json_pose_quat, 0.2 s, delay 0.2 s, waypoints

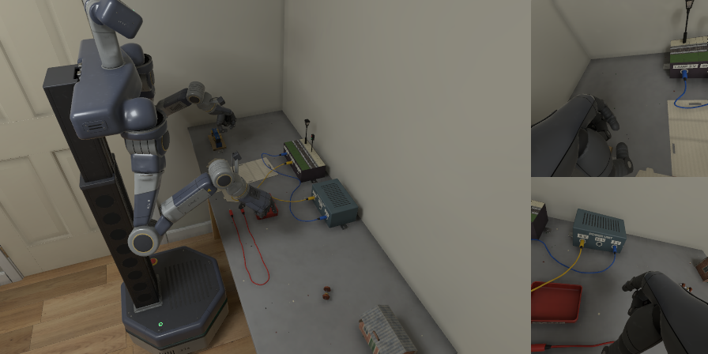R 378 -283 125, 3 27 -96, 90 -42 -9, 72, tips 15 -12 123, 15 105 124, 6 44 74, -10 40 68, -21 39 61. L 397 197 138, 7 -25 -96, -81 -57 9, 10, tips 18 -29 106, 18 -65 107, 7 -43 75, -10 -40 66, -21 -39 60. Base. Camera 131 -1127 1020, 24 72 -65, 95 -32 -1
{"right": {"position": [0.378, -0.283, 0.125], "rotation": [0.109, -0.837, -0.528, -0.087], "gripper": 0.072, "thumb": [0.015, -0.012, 0.123], "index": [0.015, 0.105, 0.124], "middle": [0.006, 0.044, 0.074], "ring": [-0.010, 0.040, 0.068], "little": [-0.021, 0.039, 0.061]}, "left": {"position": [0.397, 0.197, 0.138], "rotation": [0.098, 0.883, -0.451, 0.091], "gripper": 0.010, "thumb": [0.018, -0.029, 0.106], "index": [0.018, -0.065, 0.107], "middle": [0.007, -0.043, 0.075], "ring": [-0.010, -0.040, 0.066], "little": [-0.021, -0.039, 0.060]}, "base": [0.000, 0.000, 0.000]}

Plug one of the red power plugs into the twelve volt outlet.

{"right": {"position": [0.355, -0.241, 0.094], "rotation": [0.113, -0.780, -0.611, -0.079], "gripper": 0.049, "thumb": [0.015, 0.002, 0.124], "index": [0.015, 0.084, 0.116], "middle": [0.006, 0.043, 0.074], "ring": [-0.010, 0.040, 0.067], "little": [-0.021, 0.039, 0.059]}, "left": {"rotation": [0.099, 0.883, -0.449, 0.091], "gripper": 0.011, "thumb": [0.018, -0.028, 0.106], "index": [0.017, -0.064, 0.107], "little": [-0.022, -0.040, 0.059]}}
